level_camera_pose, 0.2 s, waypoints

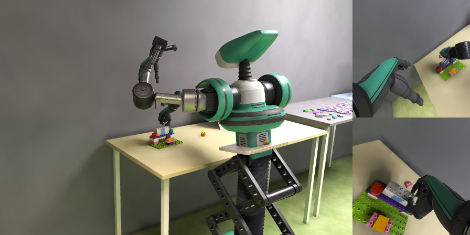R -62 582 2062, 0 100 0, -67 0 74, 5, tips 17 33 106, 18 61 107, 6 44 74, -10 41 66, -21 39 60. L -126 263 1840, 0 100 0, 57 0 -82, 96, tips 15 12 123, 21 -106 124, 4 -106 125, -13 -107 122, -28 -104 102. Base. Camera 1428, 0 25 97, 100 -2 0
R485646766500600500433500574005t500500500i500500500m500500500r500500500l500500500 L469566710500600500557500418096t500500500i500500500m500500500r500500500l500500500 B500500500

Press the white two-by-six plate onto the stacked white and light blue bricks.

R485651765500600500433500574005t500499501i500501501r500500499
